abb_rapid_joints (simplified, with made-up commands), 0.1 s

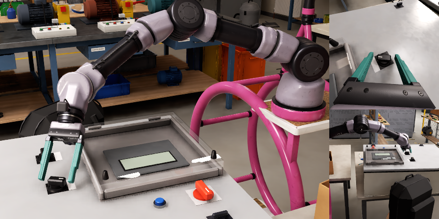R joints 106 66 35 60 8 41 92, 359 -949 1028, 62 -41 -67, -55 -83 0, 64. Camera 1305 -1081 1583, -85 38 -38, 41 91 0
MoveAbsJ [106.4,66.0,34.7,59.9,7.7,41.4,92.4], v10, fine, tool0;
g_MoveTo 64.0;

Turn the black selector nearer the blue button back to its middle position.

MoveAbsJ [106.3,66.0,34.6,59.8,7.7,41.5,92.5], v20, fine, tool0;
g_MoveTo 24.0;
